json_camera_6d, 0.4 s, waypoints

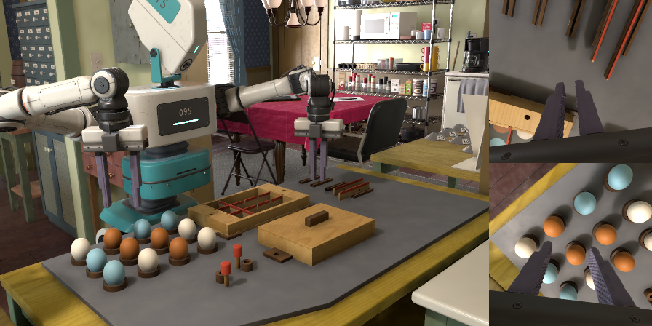R -270 84 1084, 3 96 26, 100 -2 -6, 55. L 212 38 1414, 3 96 26, 93 7 -36, 16. Base. Camera 494, -3 -96 -26
{"right": {"position": [-0.270, 0.084, 1.084], "rotation": [0.049, -0.265, 0.963, 0.998, -0.020, -0.056], "gripper": 0.055}, "left": {"position": [0.212, 0.038, 1.414], "rotation": [0.364, -0.256, 0.896, 0.931, 0.069, -0.359], "gripper": 0.016}, "base": [0.000, 0.000, 0.000]}

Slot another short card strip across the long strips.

{"right": {"position": [-0.270, 0.084, 1.084], "rotation": [0.047, -0.263, 0.964, 0.998, -0.020, -0.054], "gripper": 0.055}, "left": {"position": [0.308, 0.027, 1.469], "rotation": [0.724, -0.206, 0.659, 0.690, 0.171, -0.704], "gripper": 0.016}, "base": [0.000, 0.000, 0.000]}
